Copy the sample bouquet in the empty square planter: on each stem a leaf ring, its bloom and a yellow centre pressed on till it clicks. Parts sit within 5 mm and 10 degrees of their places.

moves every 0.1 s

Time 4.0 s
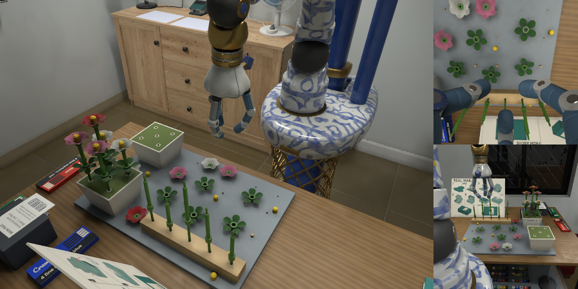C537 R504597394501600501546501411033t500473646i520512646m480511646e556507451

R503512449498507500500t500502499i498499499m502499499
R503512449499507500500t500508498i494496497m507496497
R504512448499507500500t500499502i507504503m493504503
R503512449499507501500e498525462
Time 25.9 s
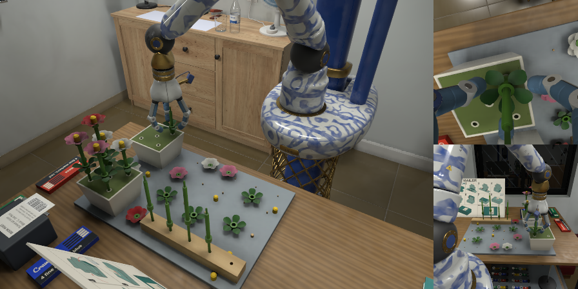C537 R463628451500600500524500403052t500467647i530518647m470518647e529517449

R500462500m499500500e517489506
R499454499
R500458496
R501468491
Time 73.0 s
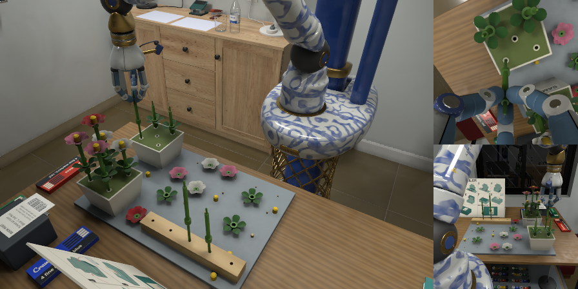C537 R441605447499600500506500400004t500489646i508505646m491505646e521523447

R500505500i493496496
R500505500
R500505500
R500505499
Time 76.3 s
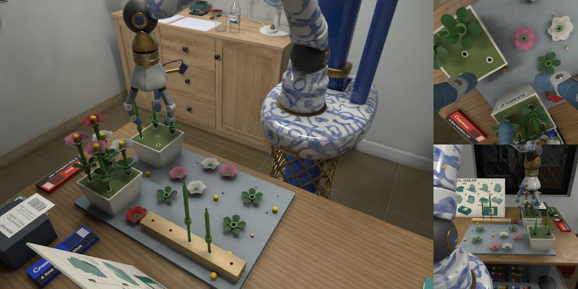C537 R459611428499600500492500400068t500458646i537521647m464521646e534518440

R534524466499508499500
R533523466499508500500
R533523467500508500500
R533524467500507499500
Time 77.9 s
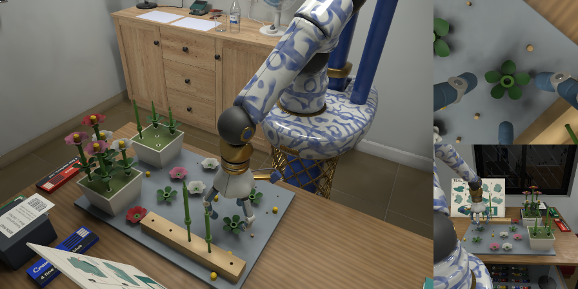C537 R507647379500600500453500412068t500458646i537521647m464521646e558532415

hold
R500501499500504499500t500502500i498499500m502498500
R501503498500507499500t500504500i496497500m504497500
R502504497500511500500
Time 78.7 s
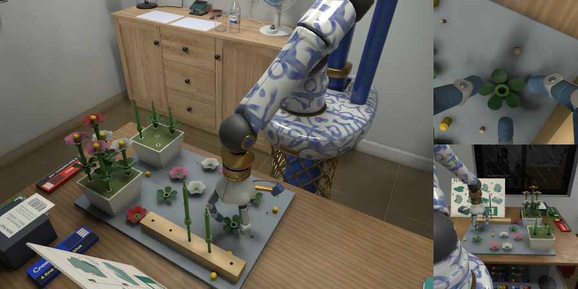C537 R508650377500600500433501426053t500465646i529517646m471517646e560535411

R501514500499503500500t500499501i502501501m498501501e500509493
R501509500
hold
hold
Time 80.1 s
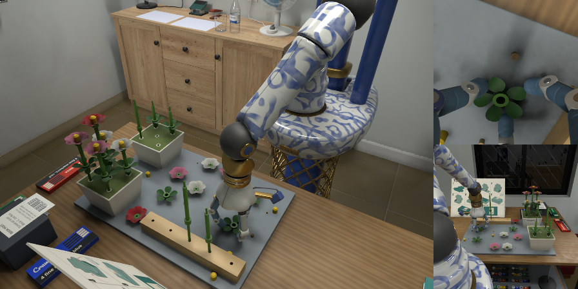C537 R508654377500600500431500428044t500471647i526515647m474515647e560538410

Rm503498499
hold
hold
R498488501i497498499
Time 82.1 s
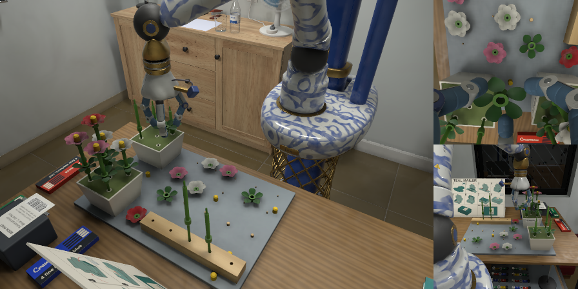C537 R464609422501600500415500447044t500470647i526515646m474515647e540521433

R469475532500505500500
R469475531501505500500
R468475531501505501500e477508507
R468475531500505501500e475509508
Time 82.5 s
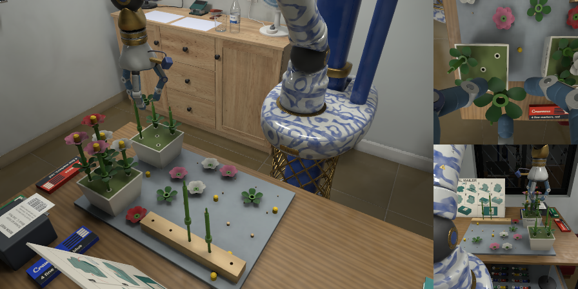C537 R452599434501600500412501453044t500470647i526515646m474515647e530523437

R471477529500505500500
R476481524500504500500
R483487517500503501500
R492493508
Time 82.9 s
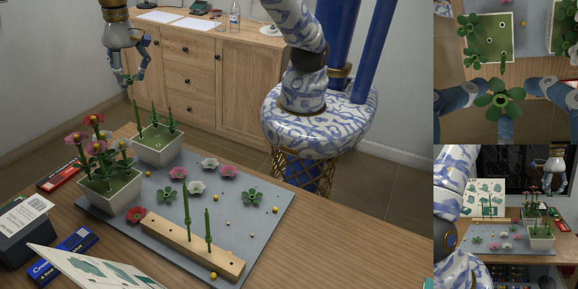C537 R439589447500600500409500459044t500470647i526515646m474515647e520526442

R498498502
Rt500502499m502499499
hold
R501501500t500503499i497498500m503498499
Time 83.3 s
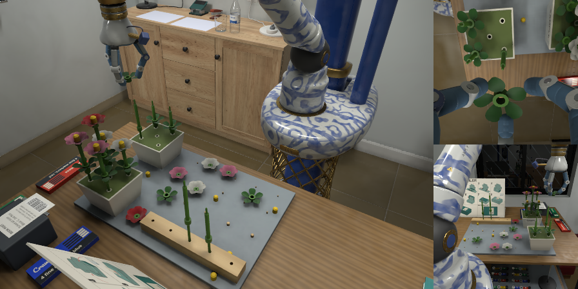C537 R439589447500600500409500460044t500471647i526515646m474515646e520526442

R503508498
R504516496i496498499m504498499
R505521495
R504523496
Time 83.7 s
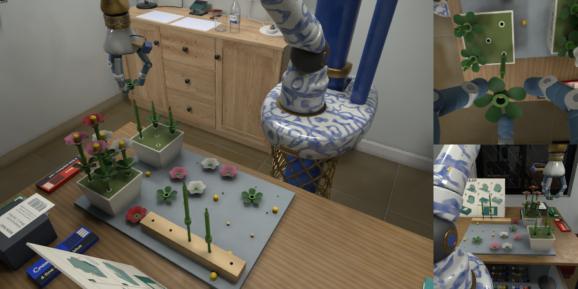C537 R440595446500600500408500460043t500471647i526515647m474515646e521526440

R502520498
R501516499
R501513500
R500510500
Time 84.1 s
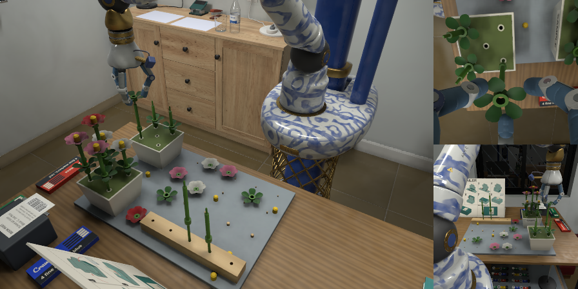C537 R441603445500600500408500460043t500471647i526515647m474515646e521527439

R500506500
hold
hold
hold
R500500500
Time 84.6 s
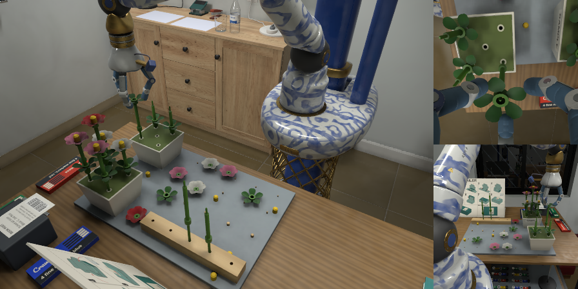C537 R441605445500600500408500460043t500471647i526515647m474515646e521528439

R501502500
R501503500
R499502500
R499502501
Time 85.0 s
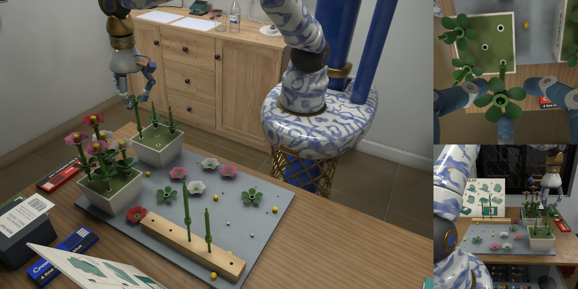C537 R441606445500600500408500460043t500471647i526515647m474515646e521528439

R499503501
R500503500
hold
hold
hold
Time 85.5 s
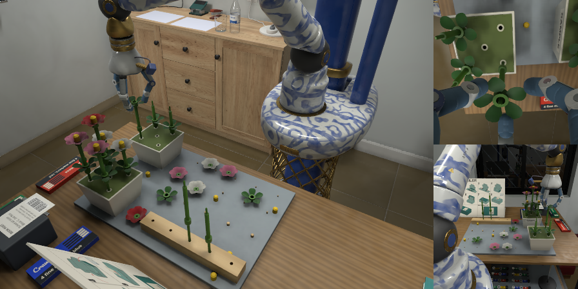C537 R441607445500600500408500460043t500471647i526515647m474515646e520528438

R501508500e498504496
R501517499e497507494
R500522499e496507495
R500524500e495507496
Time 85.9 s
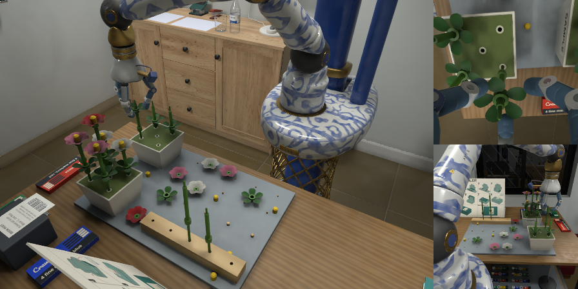C537 R441613445500600500408500460043t500471647i526515647m474515646e519530437

R501524500e495507496
R500522500e495507496
R500517500500500500500
R500512500i497497499
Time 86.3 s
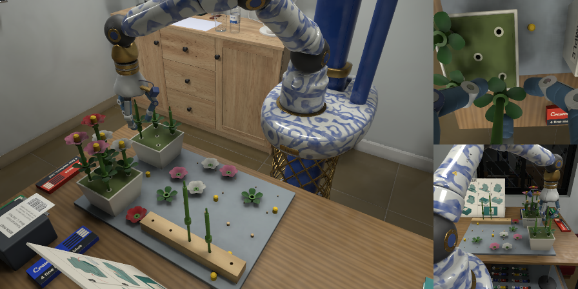C537 R441623445500600500408500460043t500471647i526515647m474515646e517534435

R501505500
hold
R500500500
hold
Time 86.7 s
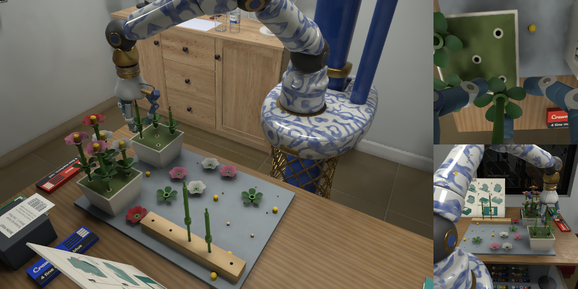C537 R441624445500600500408500460043t500471647i526515647m474515646e517534435

Ri497498499m502499499
Rt500501500i499499500m501500500
R500500500t500499500i501500500m499500500
Rt500498500i501501500m499501500
Rt500498500i502501500m498501500
Rt500497500i502501500m498502500
R500498501t500496500i503502500m497502500
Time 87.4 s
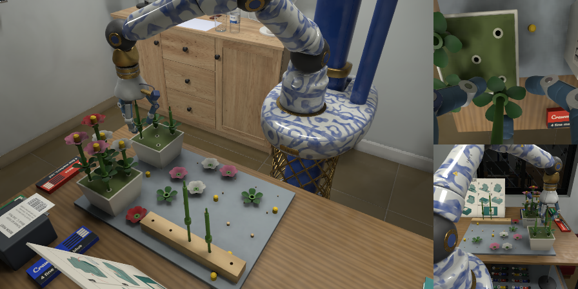C537 R441624445500600500408500460048t500468647i528516647m472516646e517534435

R500488501
R500475500m498501500
R500462499
R500454499
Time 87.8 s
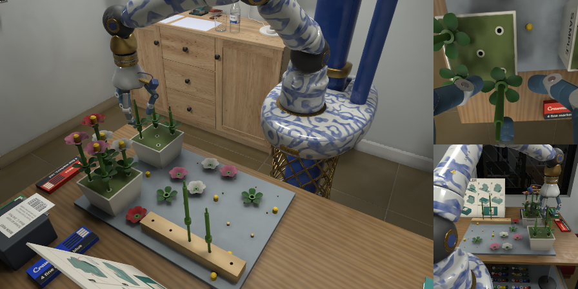C537 R441614445500600500408500460054t500465647i531517647m470518646e519530437

R501456499
R502463497500501499500e506493503
R506472489500504499500e509496497
R512482480500507500500
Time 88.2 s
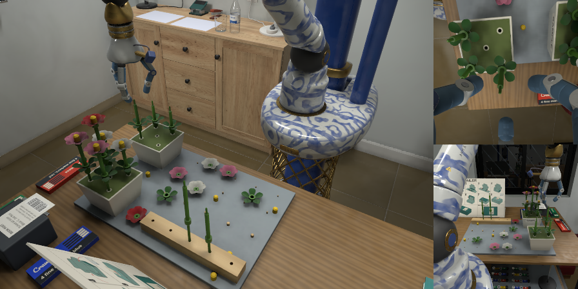C537 R442597443500600500407500462054t500465647i531517647m470518646e523526438

R518491471500510500500
R522497464500512500500
R524500460500514500500
R526501457500515499500
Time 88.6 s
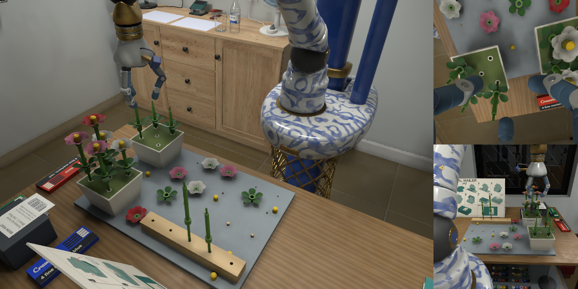C537 R452595428499600500402499480054t500465647i531517647m470518646e533524433

R526501456500514499500e521503482
R526501456500514500500e522504482
R527501456499515500500e522504484
R527501456499515500500
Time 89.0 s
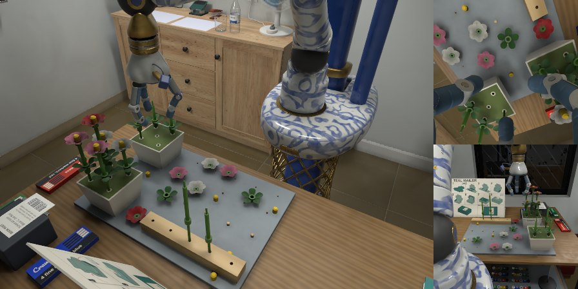C537 R463596408500600500400500502054t500465647i531517647m470518646e543525425

R527501456500515500500
R527501456500515499500
R527501457499515499500
R526501457499515500500
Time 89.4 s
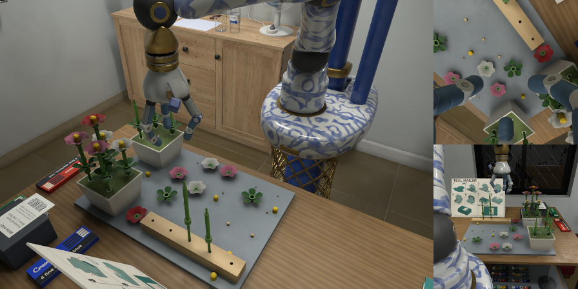C537 R475596388500600500403500525054t500465647i531517647m470518647e550529419

R526500456500515500500
R526501457500514500500e511515484
R523501462499513500500e510515486
R521501466499512500500
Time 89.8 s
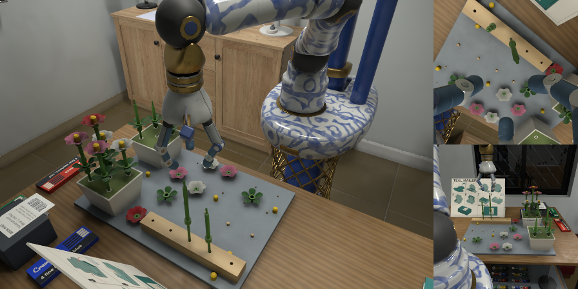C537 R486596369500600501411500546054t500465647i531517647m470518646e555535412

R517503472499510500500
R514506475499508500500
R512513481499506499500
R508519487499505500500
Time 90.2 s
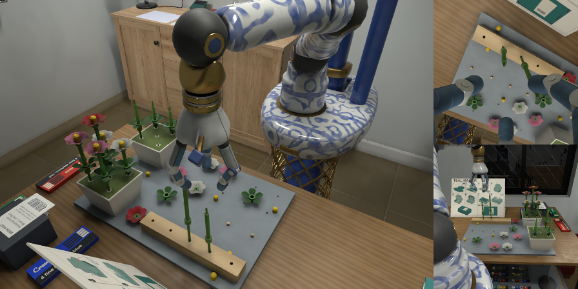C537 R493600358500600500418500557054t500465647i531517647m470518646e557540409

R504522493
R501521498
R500513500
R500504500500500500500
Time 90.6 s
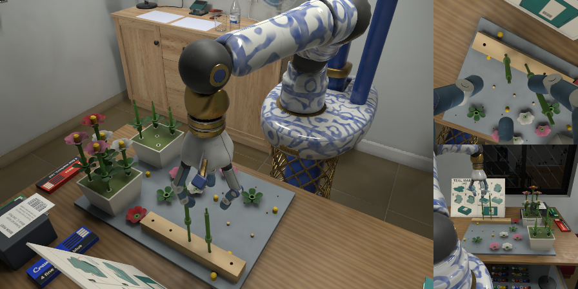C537 R494608357500600500419500559054t500465647i531517647m470518646e558542407

R500500501
hold
R499500500t500503500i497499500m502498500
R498507499t500509500i492496500m507496500
R497515499t500512500i489494500m510494500
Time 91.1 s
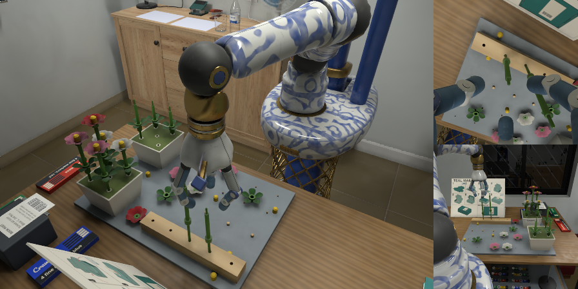C537 R494608357500600500419500559052t500466647i529517647m471517646e558543406

R497520499t500511500i490494500m510494500
R499522500t500503499i496498499m503498499
R500520500t500504499i495497498m504498499e502509494
R500515500t500502500i498499500m503498500e502507495
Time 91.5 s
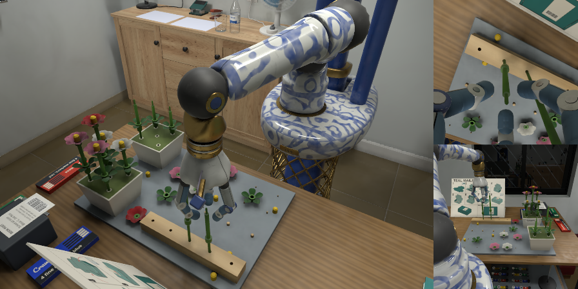C537 R493618356500600500419500559029t500477646i519511646m480512646e558546404

R500508500500500500500t500503499i496498499m503498499e501504498
hold
Rt500500501i500499500m501500500
Rt500501500i499499500m502499500
R500500500t500500501i500500501m499500501
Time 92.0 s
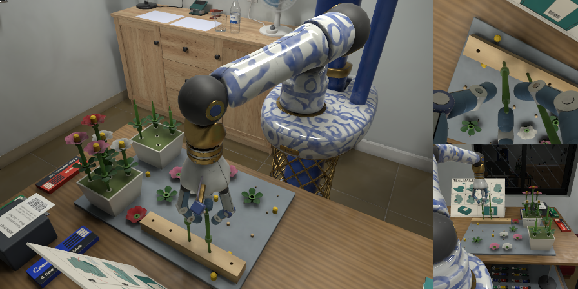C537 R493621356500600500419500559022t500480646i516509646m483510646e558547404

Rt500505500i495497501m504498501
Rt500509501i497498501m508496501
Rt500505500i496498500m504498500
Rt500505500i495498500m505497500
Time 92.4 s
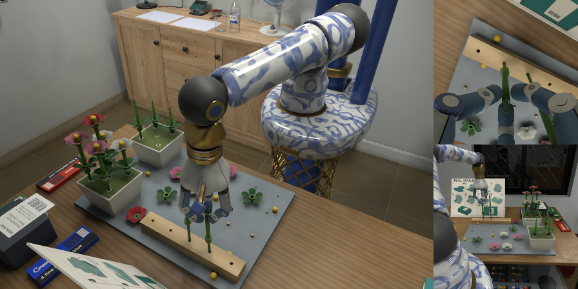C537 R493621356500600500419500559012t500487647i513507647m488507647e558548404

Rt500505498i493496497m506496497
Rt500510495i487492493m512492493
Rt500501499i498499499m502499499
Rt500504499i495497498m505497498
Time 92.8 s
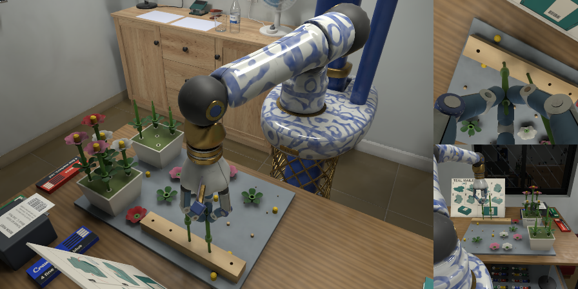C537 R493621356500600500419500559005t500489646i509505646m491505646e558548404

Rt500507497i491495495m508495496
Rt500509496i489494494m510494494
Rt500507497i490495495m509495495
Rt500505497i492496496m507496496
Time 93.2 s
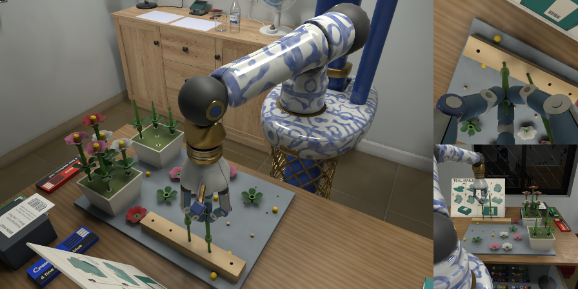C537 R493621356500600500419500559004t500490646i509505646m491505646e558548404

Ri493497496m506496496
Rt500504498i494497497m505497497
R500498500t500504498i495498497
R500487500i494497497
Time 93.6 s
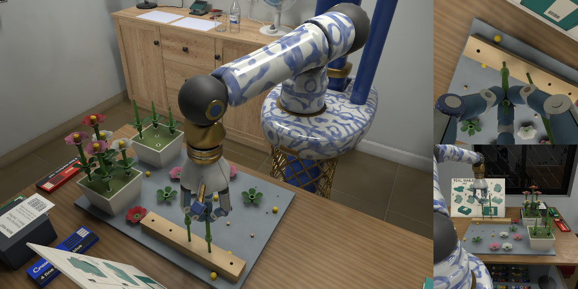C537 R493620356500600500419500559005t500490646i509505646m491505646e558547404

R500474501t500505498m506496497
R499463502i493497496
R498455504
R493456514
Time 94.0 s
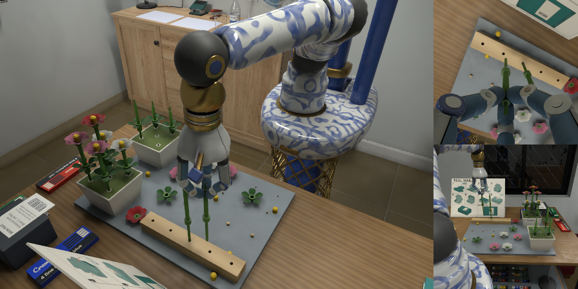C537 R492603358500600500419500559004t500490646i509505646m491505646e556542407

R488462525e496483512
R483474535t500504498i495497497m505497497e498483512
R481486540e498484513
R479494544e497485513
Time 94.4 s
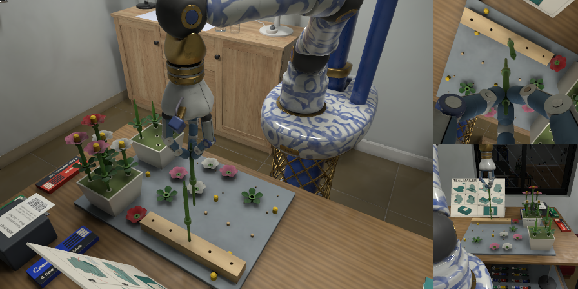C537 R486593371500600499419500559005t500490646i509505646m491505646e555534413

R478499547e496487512
R478500547
R477500547
R478500547
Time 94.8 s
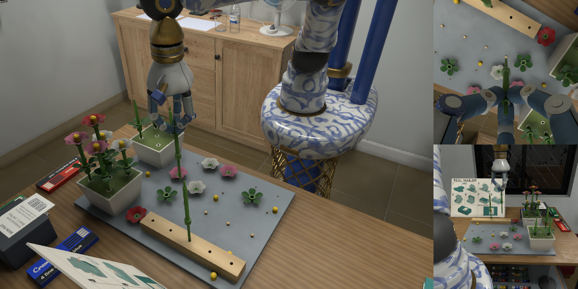C537 R475593395500600499419501559005t500490646i509505646m491505646e553528419

R478500547
R478499546
R477499547e484496509
R477500548e483498508
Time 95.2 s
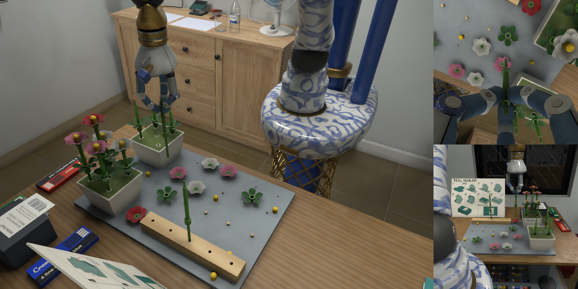C537 R465593416500600499419501559005t500490646i509505646m491505646e546524425

R479500545
R481500540
R484500533
R488502526
